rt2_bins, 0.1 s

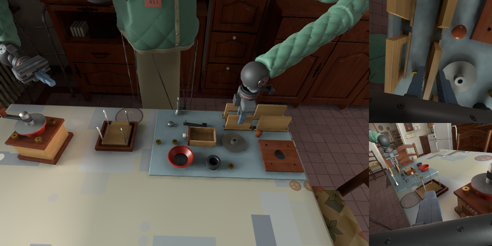R 323 -470 183, 70 68 -22, 70 -72 0, 0. L 563 212 74, 0 0 -100, 96 -27 0, 24. Base. Camera 1078 -175 716, -63 19 -75, 26 97 3

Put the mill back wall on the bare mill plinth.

0 128 128 128 128 128 128 255 128 128 128 128 128 128 255 128 128 128
